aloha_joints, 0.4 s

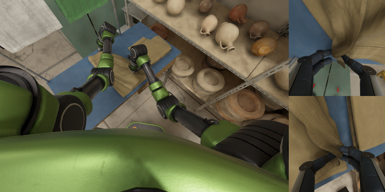R joints -37 29 80 18 -102 78, 570 128 847, 43 -12 -89, 67 -62 41, 6, tips 0 -9 139, 12 14 143, -12 14 142. L joints 11 40 57 -42 -97 -53, 720 441 843, 37 23 -90, -68 73 -10, 21, tips 0 18 143, 12 -20 145, -12 -20 145. Torso joints 570. Base. Camera 90 11 1549, 35 6 -94, 16 -99 0
[0.192, 0.696, 0.999, -0.725, -1.687, -0.924, 0.16, 0.000, 0.018, 0.143, 0.012, -0.020, 0.145, -0.012, -0.020, 0.145, -0.648, 0.498, 1.405, 0.314, -1.780, 1.364, 0.05, 0.000, -0.009, 0.139, 0.012, 0.014, 0.143, -0.012, 0.014, 0.142, 0.570, 0.000, 0.000, 0.000]

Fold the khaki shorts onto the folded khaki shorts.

[0.192, 0.695, 0.999, -0.725, -1.688, -0.924, 0.00, 0.000, 0.002, 0.138, 0.012, -0.004, 0.142, -0.012, -0.005, 0.141, -0.640, 0.503, 1.390, 0.315, -1.773, 1.353, 0.02, 0.000, -0.010, 0.142, 0.012, 0.011, 0.144, -0.012, 0.011, 0.144, 0.570, 0.000, 0.000, 0.000]
